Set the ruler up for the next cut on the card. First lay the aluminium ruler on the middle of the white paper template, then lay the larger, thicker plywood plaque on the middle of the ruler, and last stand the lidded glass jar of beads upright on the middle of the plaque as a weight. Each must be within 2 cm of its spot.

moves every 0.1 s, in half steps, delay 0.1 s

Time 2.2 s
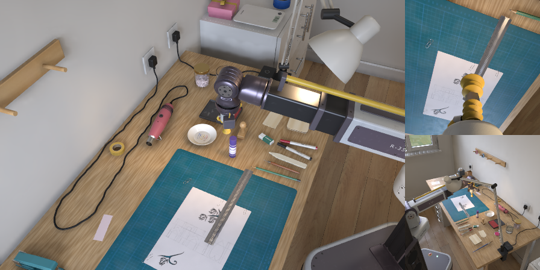C547 R510709448498600504599501511040e534664439

hold
R498514497501500502500
R494536490504500502500
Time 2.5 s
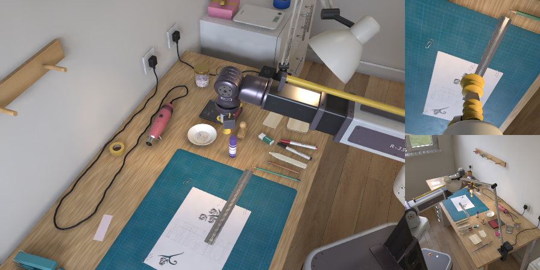C547 R510710448498600504599502511040e534665439

R494558475511498507500
R499572456518496514500
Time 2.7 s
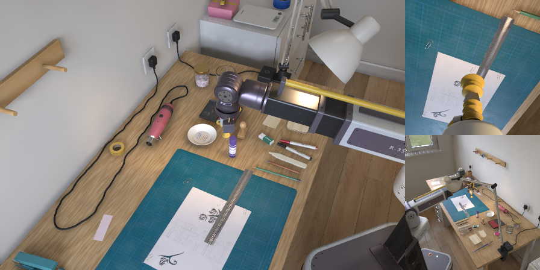C547 R509713447497600506599502511040e534667438

R506576437520494521500
R512578424515492524500
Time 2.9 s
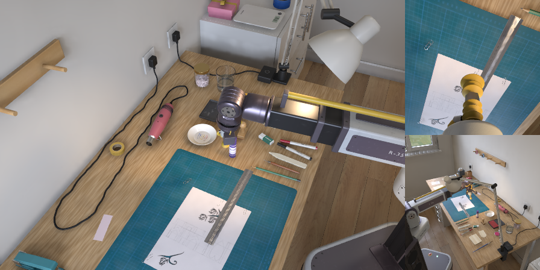C547 R509723440489598514599509514040e539677427

R514574421507492522500
R516570419501492521500
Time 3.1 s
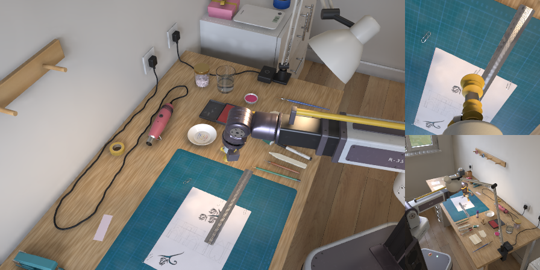C547 R510729434483597516598514517040e541680423

R513558433498494515500
R509544454497496511500
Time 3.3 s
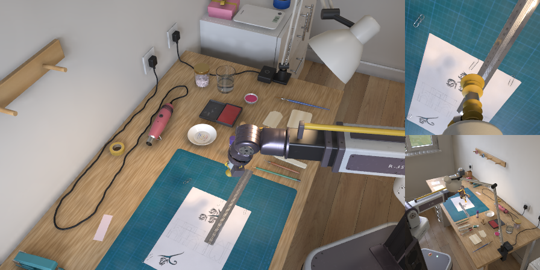C547 R512736426476596516596521519040e547687416

R506530472498498508500
R504516483
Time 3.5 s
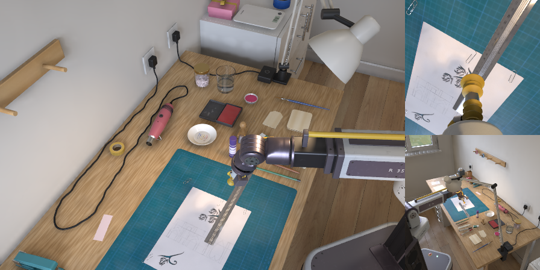C547 R513740422472595515595525520040e551693411

hold
R500500500
